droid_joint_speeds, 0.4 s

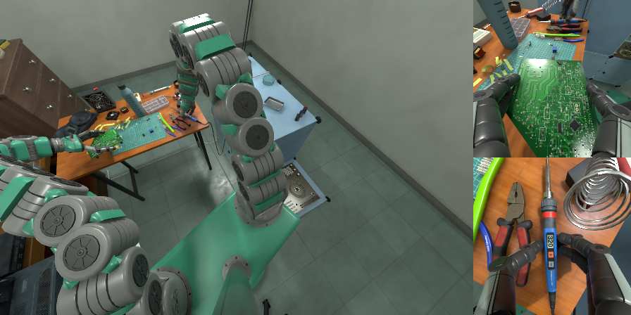R joints 16 15 -2 24 34 7 33, 713 -325 771, 36 9 -93, 26 -97 0, 23, tips 0 -23 145, 12 17 146, -12 18 145. L joints -23 25 25 6 37 33 -26, 769 92 845, 0 -81 -58, -100 1 -1, 102, tips 0 61 146, 12 -56 146, -12 -59 146. Camera -3 -46 1474, 36 -35 -87, -70 -71 0

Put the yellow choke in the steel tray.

[0.00, 0.00, 0.00, 0.00, 0.00, 0.00, 0.00, 0.75, 0.000, 0.003, 0.001, 0.000, 0.003, 0.000, 0.000, 0.001, 0.002, 0.00, 0.00, 0.00, 0.00, 0.00, 0.00, 0.00, 0.31, 0.000, 0.000, 0.000, 0.000, 0.000, 0.000, 0.000, 0.000, 0.000]
